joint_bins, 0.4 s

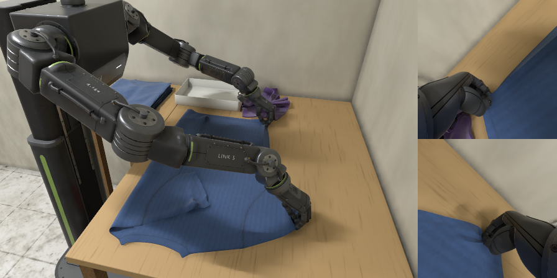R joints 68 20 -89 47 52 -40 45, 699 -173 11, 1 0 -100, 100 -1 1, 0, tips 13 42 99, 17 47 103, 3 48 103, -10 48 102, -23 50 92. L joints 34 48 -45 86 38 -51 31, 581 314 12, 0 0 -100, -100 1 0, 0, tips 14 -42 99, 17 -52 104, 3 -49 103, -10 -50 102, -24 -52 92. Torso joints 744. Base. Camera 611 -768 612, -19 82 -54, 97 23 0

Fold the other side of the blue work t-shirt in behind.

127 131 128 134 124 127 133 0 129 137 123 128 123 126 128 124 127 128 126 128 128 126 128 126 129 128 131 127 128 130 0 128 126 127 128 131 128 128 130 128 128 130 128 128 130 128 128 128 128 128
